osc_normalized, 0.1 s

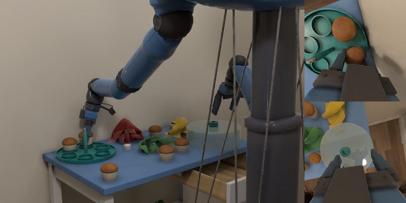R 417 -301 966, 39 0 -92, -1 -100 0, 94. L 715 219 872, 12 25 -96, 89 -45 0, 55. Base. Camera -984 1012 1401, 81 -55 -20, -56 -83 -3

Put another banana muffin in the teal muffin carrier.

[0.000, 0.000, 0.000, 0.000, 0.000, 0.000, -1.00, 0.000, 0.000, 0.000, 0.000, 0.000, 0.000, -0.15, 0.000, 0.000, 0.000]
